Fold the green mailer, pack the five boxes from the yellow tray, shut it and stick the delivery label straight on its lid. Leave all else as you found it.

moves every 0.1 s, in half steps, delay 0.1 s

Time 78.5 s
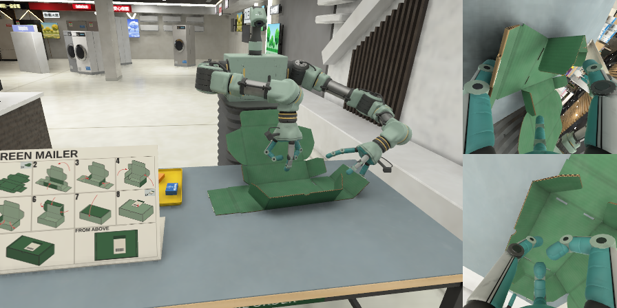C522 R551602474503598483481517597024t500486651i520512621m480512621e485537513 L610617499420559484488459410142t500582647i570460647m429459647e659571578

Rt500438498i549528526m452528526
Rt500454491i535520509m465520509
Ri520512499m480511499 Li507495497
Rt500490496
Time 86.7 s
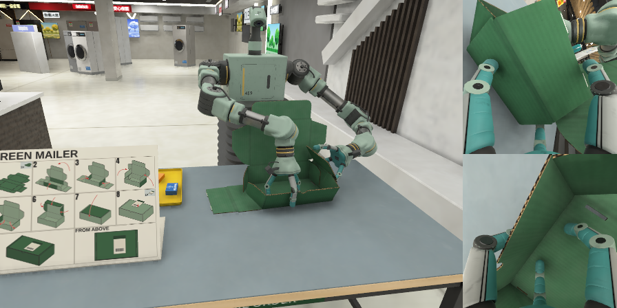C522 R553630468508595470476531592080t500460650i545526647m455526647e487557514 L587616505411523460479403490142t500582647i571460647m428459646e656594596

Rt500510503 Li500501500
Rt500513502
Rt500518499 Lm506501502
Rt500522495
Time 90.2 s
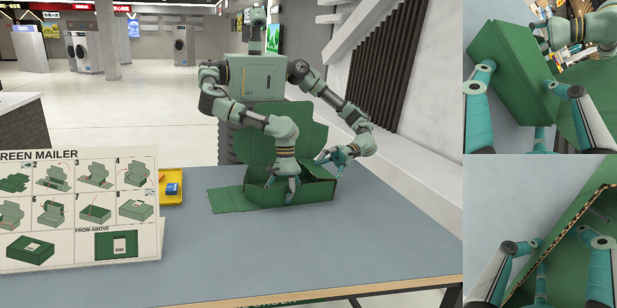C522 R553630467507595471476530592058t500498643i544531646m454530646e487557514 L587615504411522460480403491105t500515646i572458646m428458647e656594596

L493496495505500487500t500493495
L489494491513500473500t500488497
L485492489518502460500
L483494488521502454500
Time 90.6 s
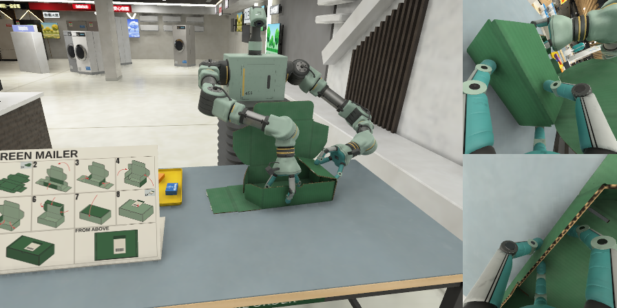C522 R553630467507595471476530592058t500498643i544531646m454530646e487557514 L586615504414532461471405487103t500512644i572458646m429458647e659588593

L483500488521502450500
L482506486523500449500t500506504
L482514486521502450500t500512507
L482520486521504450500t500516508i499501501
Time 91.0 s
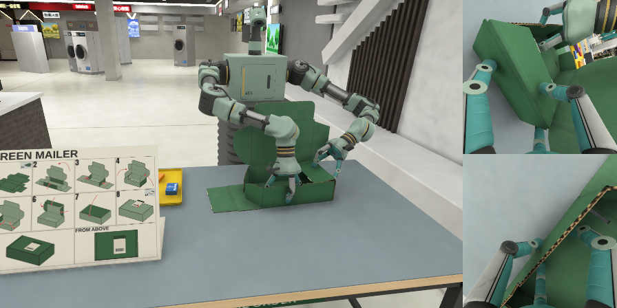C522 R553630467507595471476530592058t500499642i544532646m453530646e487556514 L584616503426559468446419476102t500511645i571459646m428457646e660576582

L485526487521506448500t500511505
L485534489521508450500t500502502
L489528491516506460500t500491496i499500500
L493518493508504475500
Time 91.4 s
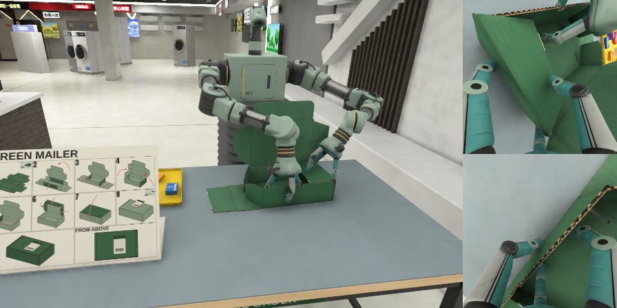C522 R553630467507595471476530592059t500499642i544532646m452530646e487556514 L582621502444580479425440471113t500524652i572458646m426457645e655568570

hold
L499504494
L501502494500498498500
hold
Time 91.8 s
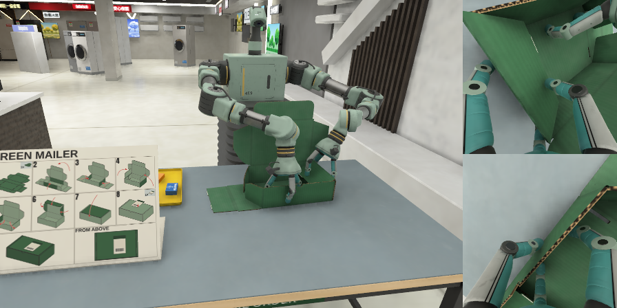C522 R553630467507595471476530592059t500499642i544532646m452530646e487556514 L581623502450585482420447471109t500518648i572457646m425456645e653567568

hold
L508502501500512496500
L515504509501526490500
L519504508503534486500
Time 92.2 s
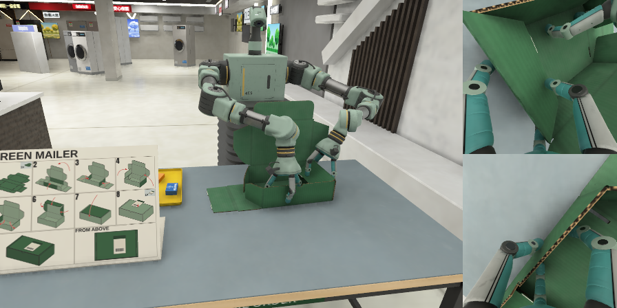C522 R553630467507595471476530592059t500499642i544532646m451530646e487556514 L582623502450585484419448474108t500518648i572457646m426457646e653566568

L518504502504530483500t500491496i499502501m504502502
L513502485504516483500t500486493m501500501
L507502467504504479500t500482490m502501501
L502504460504496476500t500481489
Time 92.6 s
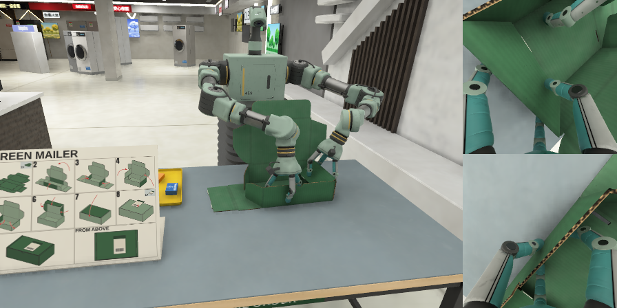C522 R553630468507596471476530592060t500500642i543534645m450530646e488556514 L584624503456590493412456485102t500514646i570456646m431459648e650562563

L496508462505492469500t500482489i501503500
L493510471506492463500t500486492
L494512477506492461500
L496510482503494470500t500512507
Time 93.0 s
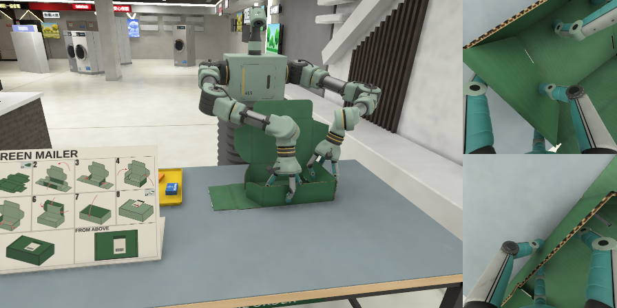C522 R554630468507595471476530592059t500500642i543534645m450529646e488557514 L584625498473596496406472481099t500504641i569455646m429454646e642557554

Lt500520510i502503500
L501506492t500523510m505508504
Lt500519507i500501500
Lt500506503i500501500m504506503
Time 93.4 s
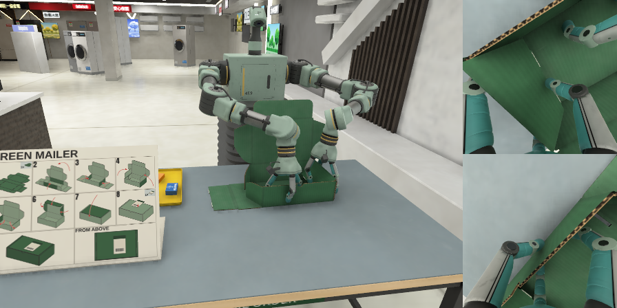C522 R554630468507596471476529593060t500501641i543535645m450530646e488556514 L584626496482598497404482480112t500525651i571457646m429455646e639556552

Lt500490497
hold
L499500494502498496500t500480494i497504501m504506500
L503502488503500494500t500485495i499503501
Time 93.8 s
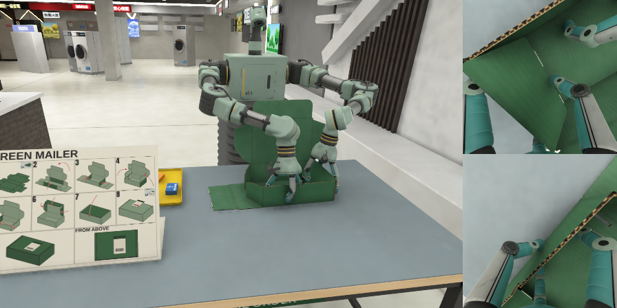C522 R554630468507596471476529593060t500501641i543535645m450530646e488556514 L584626496482598497404482480111t500524651i571457646m429455646e639555551

L508502483505502489500t500488496
L514502478505504489500i500502501m505506501
L516500478505502489500m506506502
L514500482505502489500m506506501
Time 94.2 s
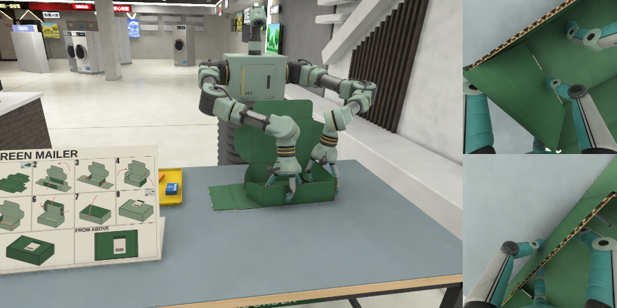C522 R554630468507595471476530593060t500500642i543535645m450530646e488556514 L585626494486599500403487482103t500519650i569458646m433459646e635554549

L513500487505500491500t500487495i495505502m505505502
L515500486505500491500t500485493i492507503m506505502
L515500486505498493500t500484493m504504502
Rt500495503 L515500486505498493500i498505501
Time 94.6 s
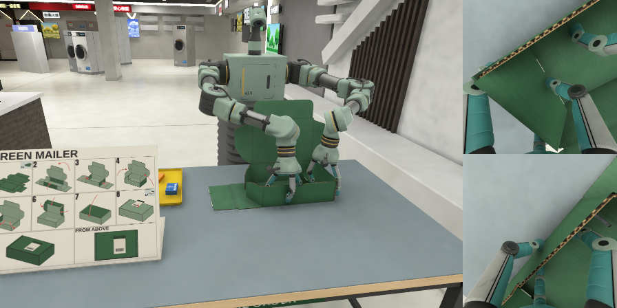C522 R554630468507595471476530593060t500501642i542535645m449529646e488556514 L586626493490599503402491482096t500519649i564460648m437461647e632553547

Rt500492505 L515498486506500495500t500486494i498504501m505506502
Rt500489506 L515498486506500495500
Rt500492505 L513496489506498495500
Rt500498502 L513496489506498495500
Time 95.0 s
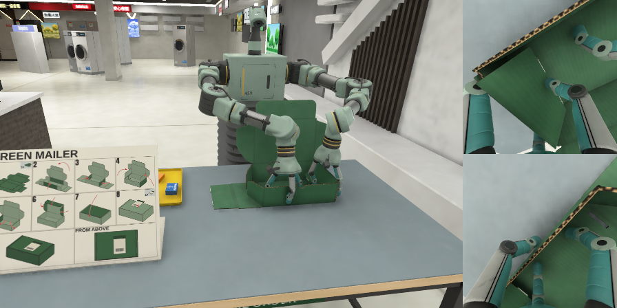C522 R553630468507595471477530593063t500491647i540532645m447525647e488557514 L588626491491599506402492483094t500519649i562462649m439461647e630552545

Rt500506497 L513494489506498495500i499501500m502508501
L515494488506498495500
L515492488506496497500m500509501
Rt500510493 L515492486506496497500i500502501m503506502
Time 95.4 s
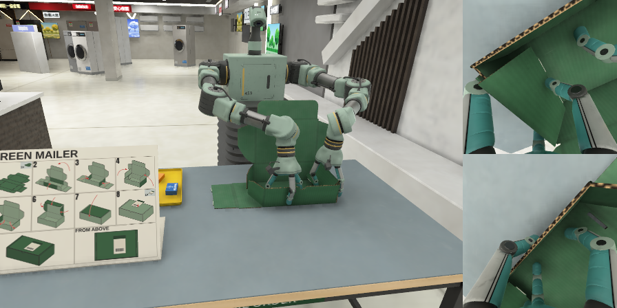C522 R553630468507595471477530593063t500492647i539531645m446524647e488557514 L588625490492599509402493483092t500518649i561463649m440461648e628551544

Rt500514490 L517494486506496497500
Rt500517487 L517494488506496497500
Rt500517488 L517496488
L517496488504496498500
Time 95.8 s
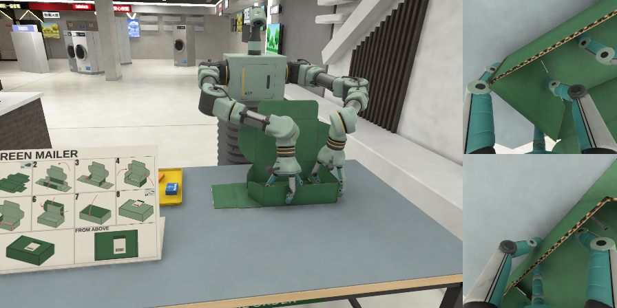C522 R553630468507595471477530593060t500496643i538533645m445525647e488557514 L589624488491599512402493483089t500517648i561465650m440463648e625551543

Rt500516492 L519498490504498500500
L521496490504498500500
L519496490504498500500
L517496490504498500500
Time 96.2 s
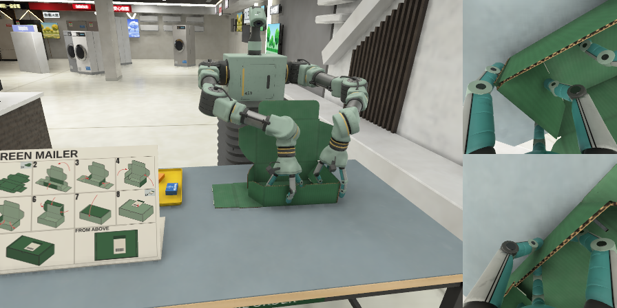C522 R554630468507595471477530593059t500499643i537534645m444526647e488557514 L591623487490598515402493483088t500516648i561465650m441464649e623550542

L517498490
L517498490504496500500m501503500
L517498490
L517498490504498498500
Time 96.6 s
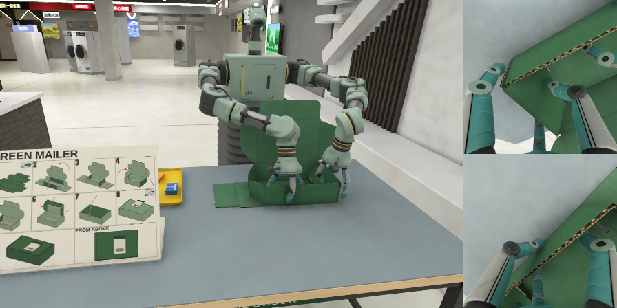C522 R554630468507595470477530592059t500500643i537534645m444527647e488557514 L592623486489598518402492483087t500516648i561465650m442465649e621550541

L519500490504498498500
L519500490504498498500
L519502492
hold
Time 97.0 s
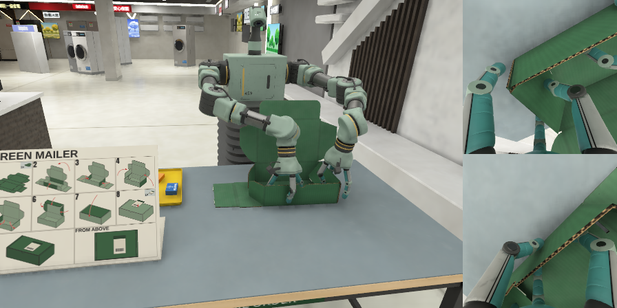C522 R554630468507595470477531592059t500500643i537534645m444527647e488557514 L592622485488597520402492482086t500516648i561465650m442467649e617550539

hold
hold
hold
hold
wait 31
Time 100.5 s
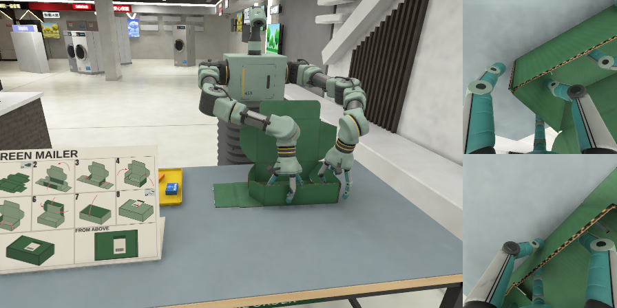C522 R554630468507595470477531592059t500500643i537534645m444527647e488557514 L593622484488597521402492482086t500516648i561465650m442467649e617551539

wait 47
Rt500490504
Rt500485505
Rt500481506
Rt500486504
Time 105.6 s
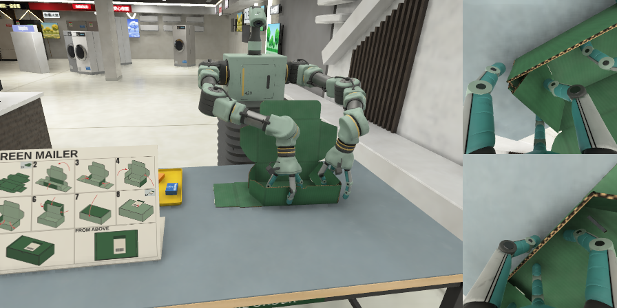C522 R554630469507595471477530593066t500486648i535530645m442525646e488557514 L593622484488597520402492482086t500516648i561465650m442467649e617551539

Rt500502499 Lt500489496
Rt500510497
hold
hold
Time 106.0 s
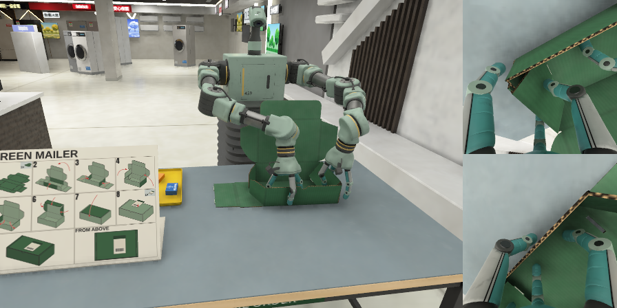C522 R554630469507595471478530593064t500490647i535530645m442525646e488557514 L593622484488597521402492482086t500515648i561465650m442466649e616551539

hold
Lt500499500i509495497m499499501
Lt500499500m504502502
Lt500499500m504502503
Lt500498499i504497498m499500501
